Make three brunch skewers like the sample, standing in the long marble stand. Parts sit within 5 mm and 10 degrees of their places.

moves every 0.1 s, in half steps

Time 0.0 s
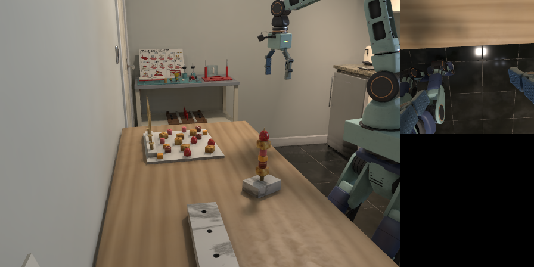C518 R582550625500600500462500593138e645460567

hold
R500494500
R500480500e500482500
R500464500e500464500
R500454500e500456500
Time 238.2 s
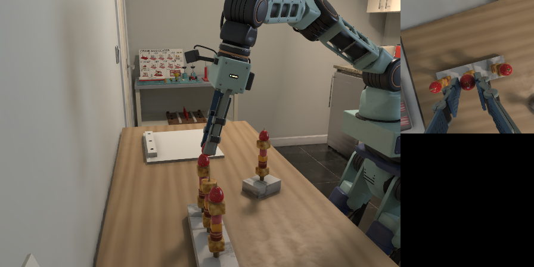C518 R507554425474597496485500599029e580492497

hold
hold
hold
R502512500
R504524502
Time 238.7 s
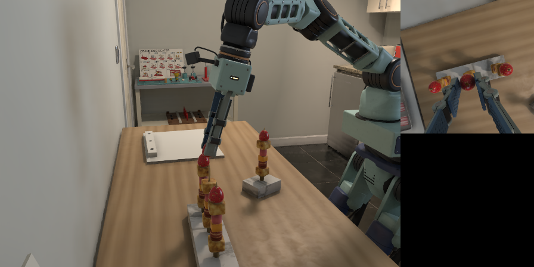C518 R507556425474597496485500599029e580491497

R502530502
R500532502
R500542500
R502550500
R502544500
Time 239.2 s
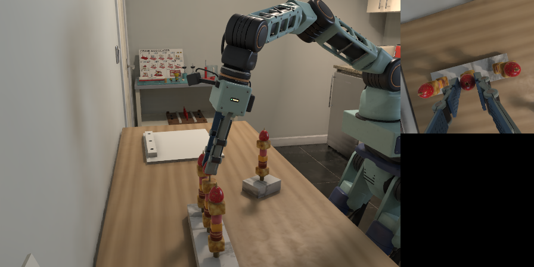C518 R508567425474597496485500599029e578493499

R500530500500500500512
R500514500
hold
hold
hold
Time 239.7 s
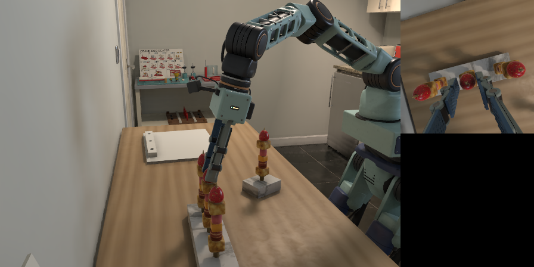C518 R508570425474597496485500599040e577494499

hold
hold
hold
R500488500
R502470502
R510442508
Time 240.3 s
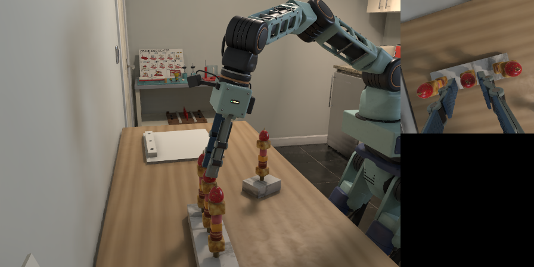C518 R508565426474597496485500599041e578493499

R518424516500500500529e515464520
R533420525e517452534
R541430533
R537450529
R527474519
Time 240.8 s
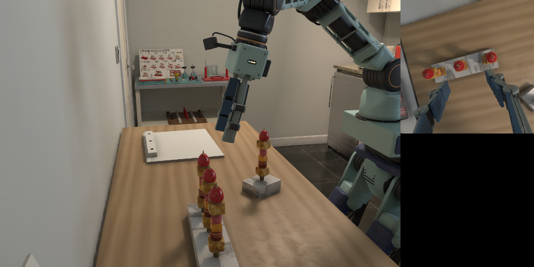C518 R517548432474596496485501599070e583479508

R512490508
hold
hold
hold
hold
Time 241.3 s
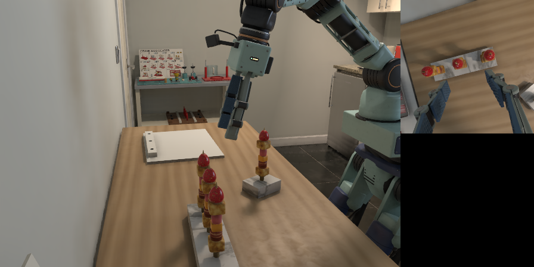C518 R517547433474597496485500599070e584478509

hold
hold
hold
hold
hold
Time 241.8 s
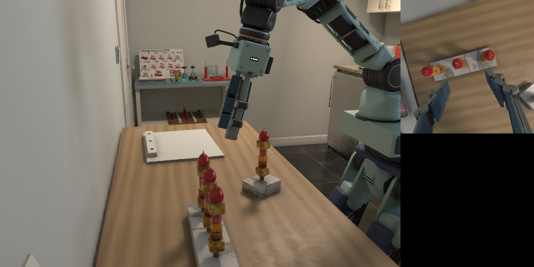C518 R517547433474597496485500599070e584478509

done
